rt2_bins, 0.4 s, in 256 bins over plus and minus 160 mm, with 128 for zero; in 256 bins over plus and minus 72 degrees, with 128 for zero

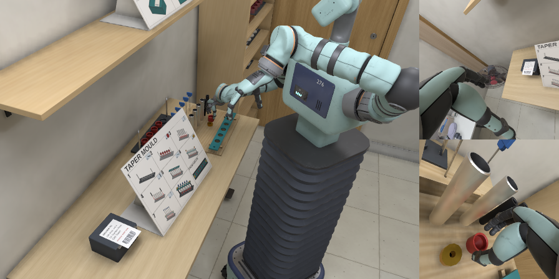R 118 -546 46, 0 0 -100, -7 -100 0, 41, tips 12 13 105, 18 66 106, 4 66 105. L 439 114 551, 0 0 -100, -100 0 0, 81, tips 13 10 103, 18 -89 104, 3 -90 105. Base. Camera 949 743 1067, -43 -67 -61, -86 51 5

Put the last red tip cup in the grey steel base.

0 129 127 119 127 128 129 138 129 130 128 128 125 128 128 125 128 128 128 128 128 128 128 0 128 128 128 128 128 128 128 128 128 128 128 128
